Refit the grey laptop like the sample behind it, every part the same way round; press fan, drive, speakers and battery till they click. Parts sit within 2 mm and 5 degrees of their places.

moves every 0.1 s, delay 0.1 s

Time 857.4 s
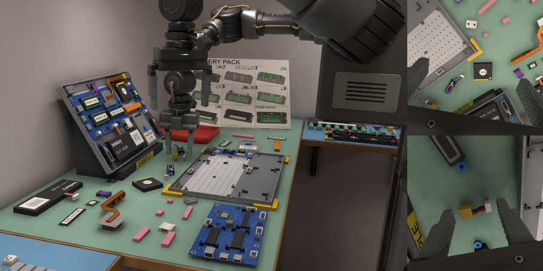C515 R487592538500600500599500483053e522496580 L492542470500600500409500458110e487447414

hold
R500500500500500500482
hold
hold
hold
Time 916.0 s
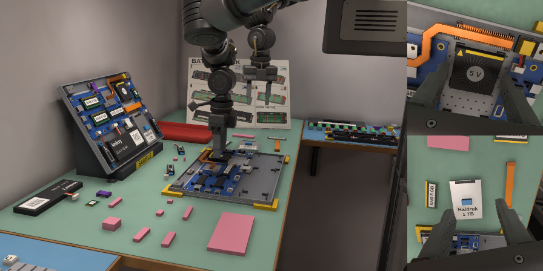C515 R551562588500600500600500501051e579465634 L518590536500600500527500596063e504494484

hold
L500500500500500500477
hold
hold
hold
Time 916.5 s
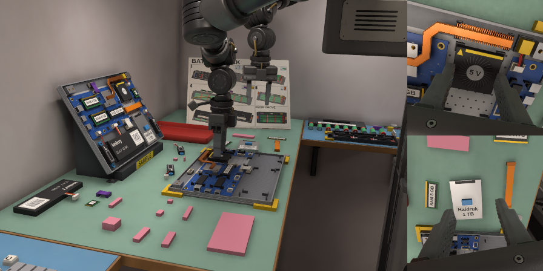C515 R551562588500600500600500501051e579465634 L518590536500600500527500596040e504494484

hold
hold
L500502500
L500504500
L500507500
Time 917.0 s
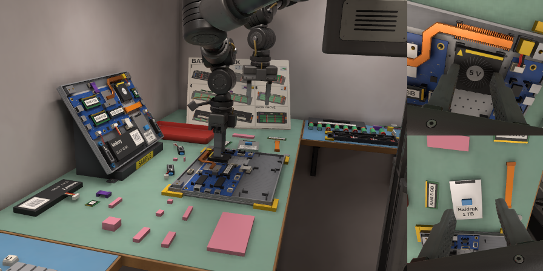C515 R551562588500600500600500501051e579465634 L518590536500600500527500596040e504494484

L500508500
L500509500
L500511499
L500513499
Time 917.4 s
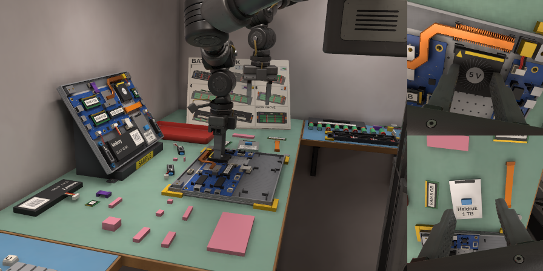C515 R551561588500600500600500501051e579465634 L518591536500600500527500596040e505495484

hold
hold
R495512496500503500487 L500506499
R492523491500505500500 L500498499
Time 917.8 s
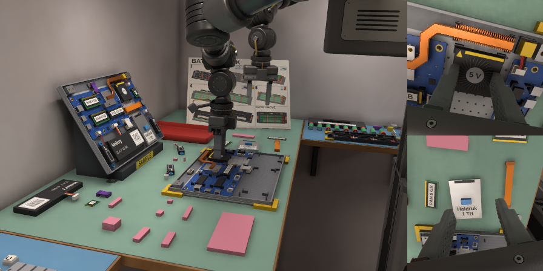C515 R551563587500600500600500500051e578466634 L518591536500600500527500596040e505495484

R489535486500507500500 L500489499
R487540483500508500500e473528486 L499479498
R488542481500508501500e473530483 L492476489500496500500
R490538483500507501500e478526485 L483480479500491500510
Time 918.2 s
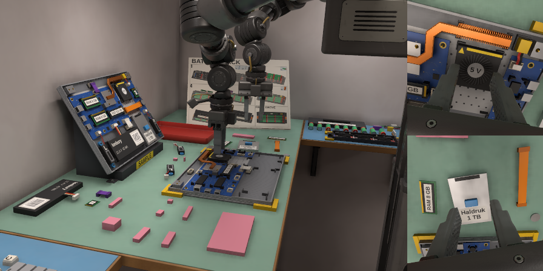C515 R546578581500600500599500489038e568476628 L517585535500600500525500597040e501491482

R493529488500506500500e486521489 L473489467500485500500
R494518492500504500500 L467496461500482500500
R497508496 L464500457500481500500e470491461
L465500457500481499500e472489460
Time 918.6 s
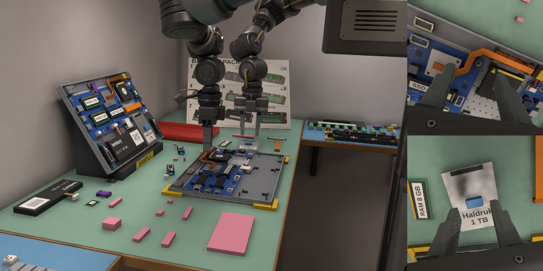C515 R544587578500600500599500484038e564483625 L505583521500600500503500600050e490489467

R501500500 L465499457500480499500
R501500500 L465500457499480500500
L464500457499480500500
L464500457500481500500
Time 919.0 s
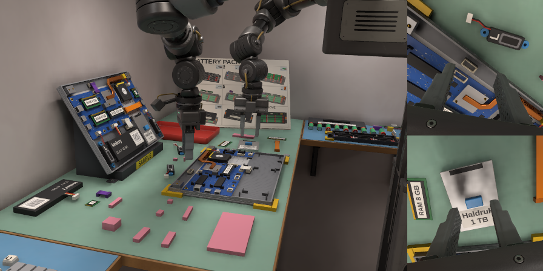C515 R544587578500600500599500484038e564483625 L491582503500600500476500597050e481487450

L464500457500481500500
L465500457500480500500
L464499457500480500500
L464499457500480500500e493493459
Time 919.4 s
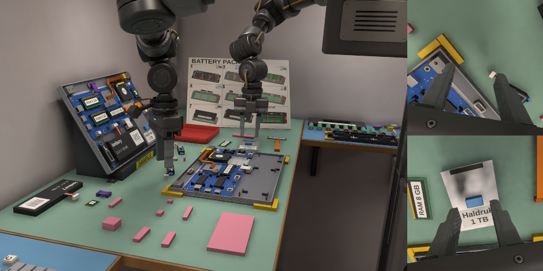C515 R544587578500600500599500484038e564483625 L478582486500600500451500587050e477487432

L464498457500481501500
L464497457500481501500
L465497457500481500500
L465497457500480500500
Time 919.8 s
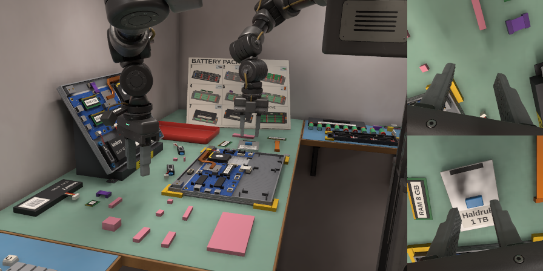C515 R544587578500600500599500484038e564483625 L464581469500600500430500571050e476484416

L467497459500481500500
L470497464500483500500
L478498474499488500500
L486499483499492500500
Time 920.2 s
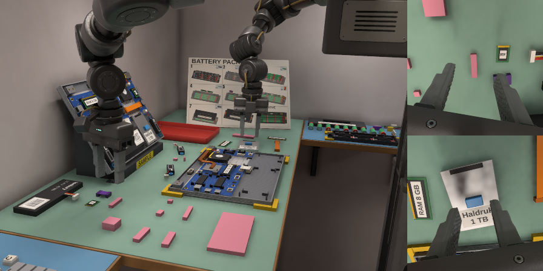C515 R544587577500600500599500484038e564483625 L452580454500600500415500553050e477483407

L493500492
hold
hold
hold
hold
